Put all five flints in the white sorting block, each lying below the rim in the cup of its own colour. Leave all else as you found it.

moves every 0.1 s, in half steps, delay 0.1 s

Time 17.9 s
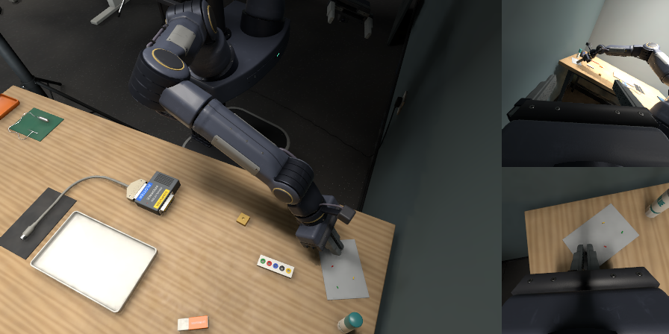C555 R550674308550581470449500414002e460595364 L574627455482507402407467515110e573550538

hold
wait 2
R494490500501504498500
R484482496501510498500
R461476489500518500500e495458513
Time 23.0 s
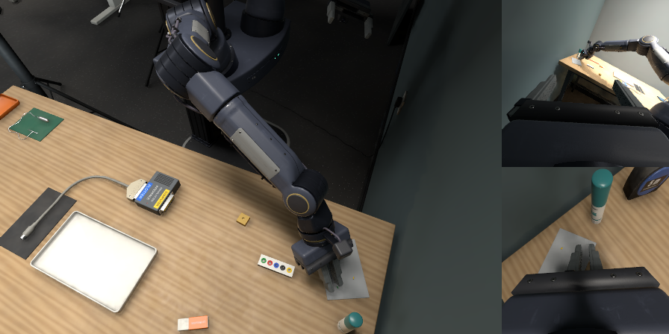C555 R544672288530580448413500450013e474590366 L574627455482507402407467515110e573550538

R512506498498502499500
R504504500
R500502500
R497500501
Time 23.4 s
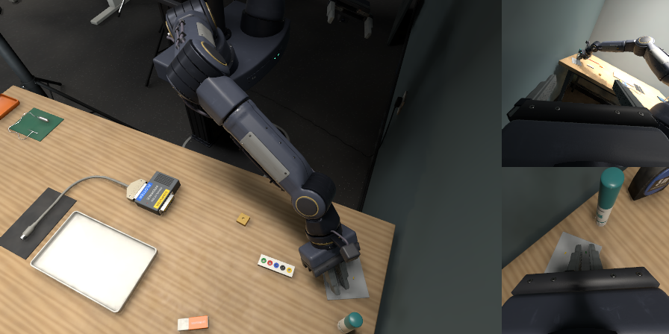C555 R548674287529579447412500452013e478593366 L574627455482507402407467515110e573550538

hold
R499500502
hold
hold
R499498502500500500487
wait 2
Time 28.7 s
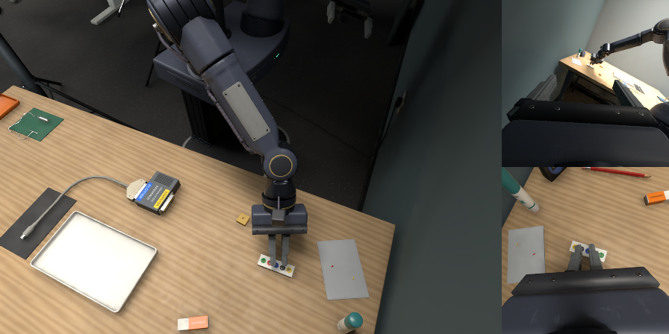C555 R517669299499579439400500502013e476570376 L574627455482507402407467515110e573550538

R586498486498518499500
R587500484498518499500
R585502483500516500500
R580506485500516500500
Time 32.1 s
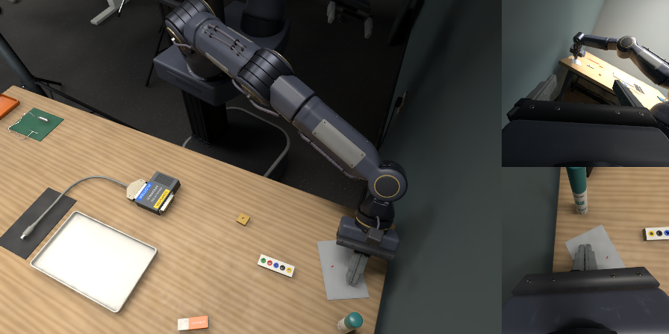C555 R553672291480579442406500533001e510605376 L574627455482507402407467515110e573550538

R420484510
R401488514500498500500
R403494514501496498500
R412500514
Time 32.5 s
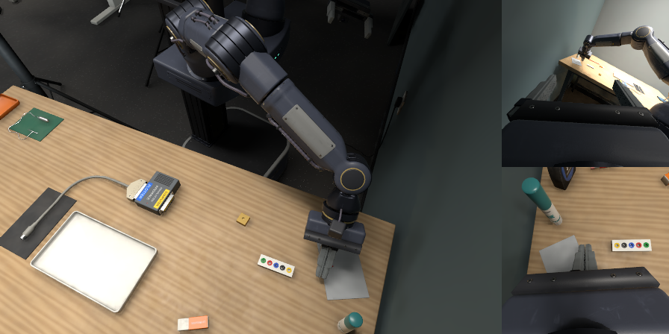C555 R535669294481579441405500531001e495587373 L574627455482507402407467515110e573550538

R431504511502498501500e464466503
R449506507
R472506506500498500500
R486506503
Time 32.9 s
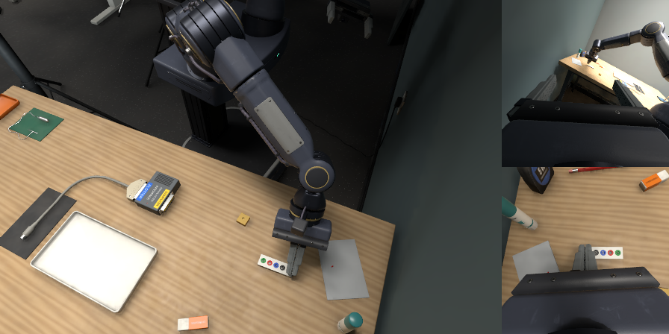C555 R521671296482579441404500529001e486578374 L574627455482507402407467515110e573550538

R493502501
hold
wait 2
R499498502
R501498503
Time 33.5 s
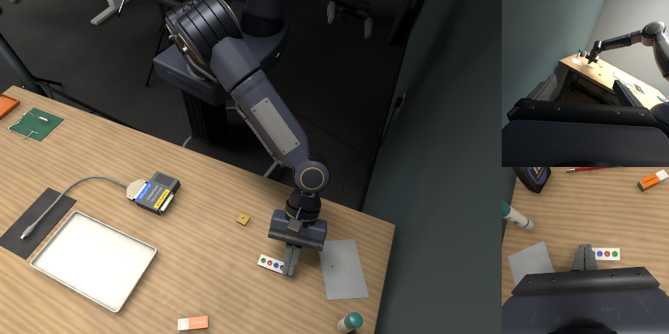C555 R520671296483579441404500529001e485578374 L574627455482507402407467515110e573550538

hold
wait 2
R499500502
R500502500
R500502500
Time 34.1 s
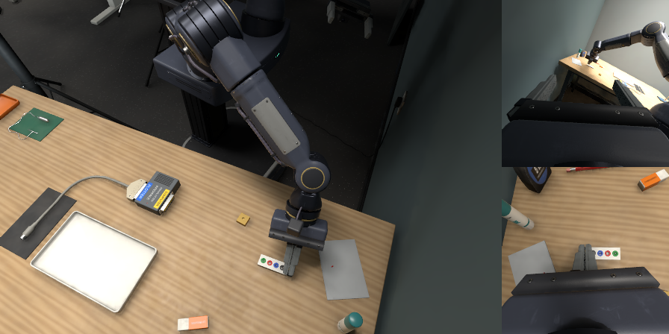C555 R520672296483579441404500529001e485578374 L574627455482507402407467515110e573550538

R499502502
hold
hold
hold
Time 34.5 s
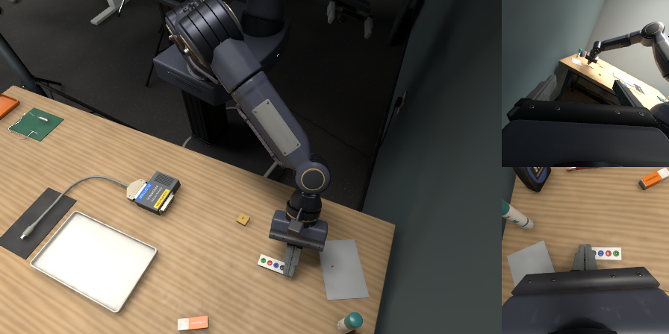C555 R521672296483579441404500529001e485578373 L574627455482507402407467515110e573550538

R499498502500500500512
hold
hold
hold
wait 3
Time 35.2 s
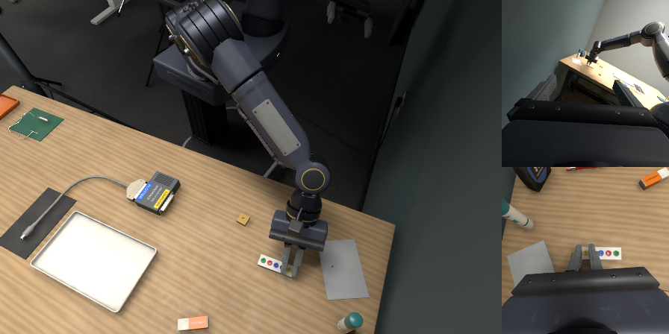C555 R521672296483579441404500529013e485578373 L574627455482507402407467515110e573550538

hold
hold
hold
hold
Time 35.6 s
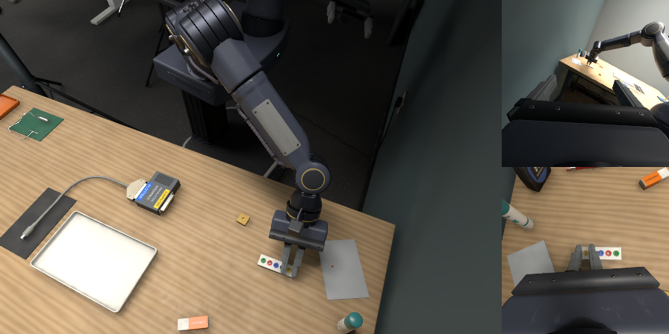C555 R521672296483579441404500529013e485578373 L574627455482507402407467515110e573550538

hold
hold
hold
hold
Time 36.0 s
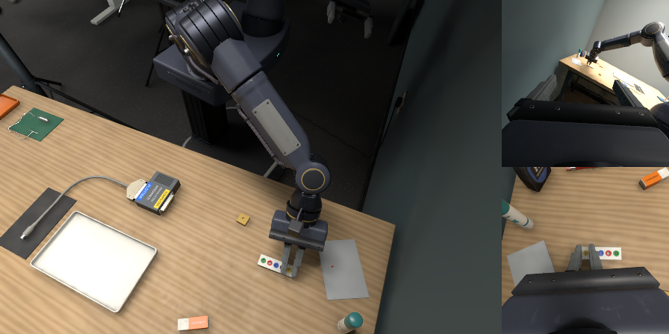C555 R521672296483579441404500529013e485578373 L574627455482507402407467515110e573550538

hold
hold
hold
hold
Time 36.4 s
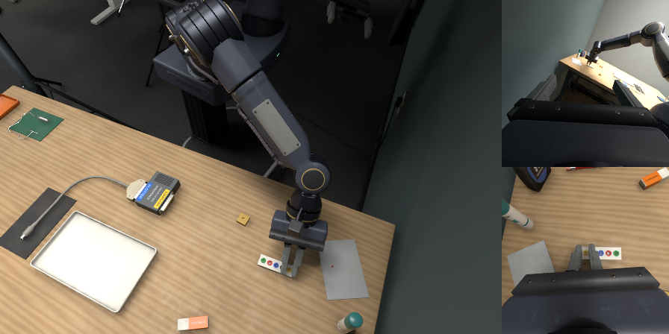C555 R521672296483579441404500529013e485578373 L574627455482507402407467515110e573550538

hold
hold
hold
hold
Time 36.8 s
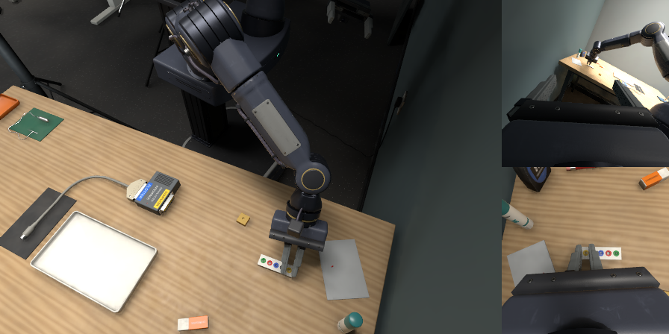C555 R521672296483579441404500529013e485578373 L574627455482507402407467515110e573550538

R503490503500504500500
R512484503500510500500
R533482505497520501500
R553488507497528501500
R572498508497532501500
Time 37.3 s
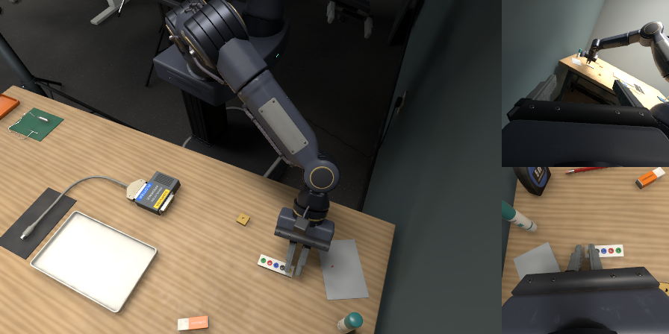C555 R522670296479579442406500534013e489580374 L574627455482507402407467515110e573550538

R579508509497532503500
R572514510497530503500
R548514509497526501500
R527510507498520499500
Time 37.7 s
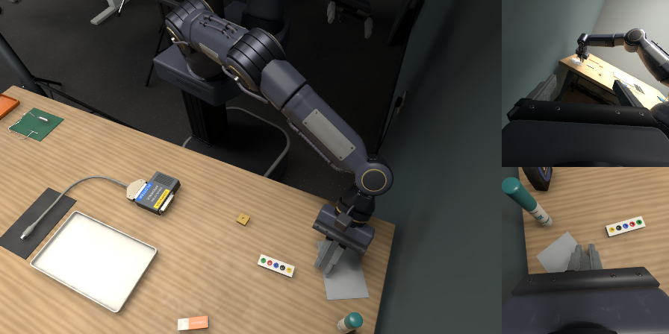C555 R540671298463577448418500557013e507597376 L574627455482507402407467515110e573550538

R512506503498510499500
R504504502498504499500
hold
R497500501
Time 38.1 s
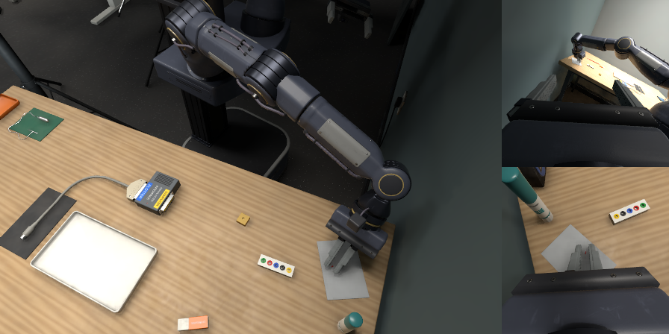C555 R544674298459577452424500565013e513607378 L574627455482507402407467515110e573550538

R497500501
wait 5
R497500501
hold
hold
R497498501496500505500
R497498501493500508500
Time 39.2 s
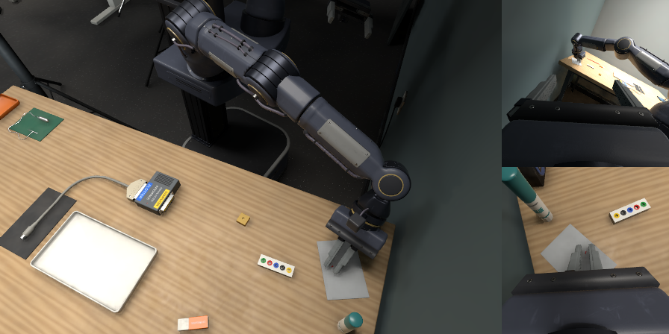C555 R544674298459577452424500565013e513608378 L574627455482507402407467515110e573550538

R499498502493500506500
R499500502
hold
hold
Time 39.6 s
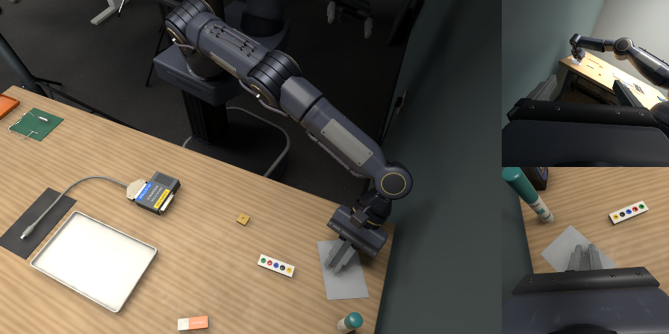C555 R544674298455573448424500566013e515609379 L574627455482507402407467515110e573550538

hold
R497500501501500498494
hold
hold
hold
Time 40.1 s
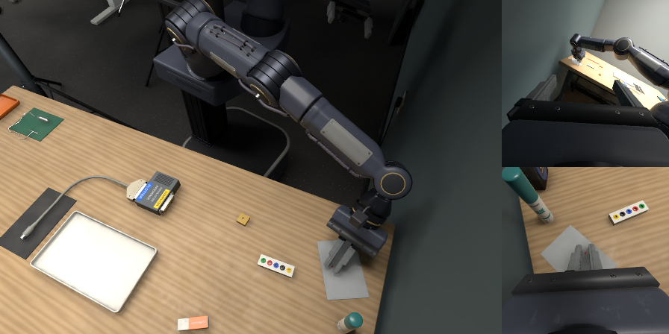C555 R544674298456574449424500565013e515609379 L574627455482507402407467515110e573550538

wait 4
R497500501500500500509
hold
hold
hold
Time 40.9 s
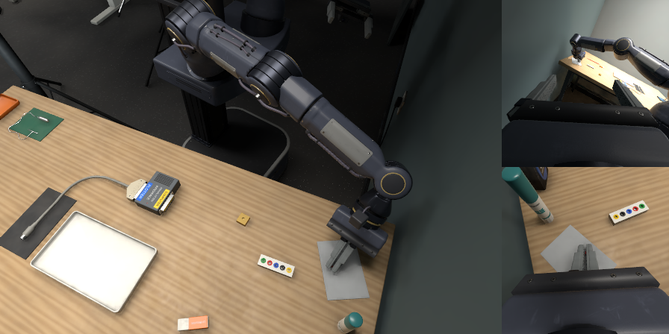C555 R544674298456574449424500565004e515609379 L574627455482507402407467515110e573550538

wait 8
R497500501500500500488
hold
hold
hold
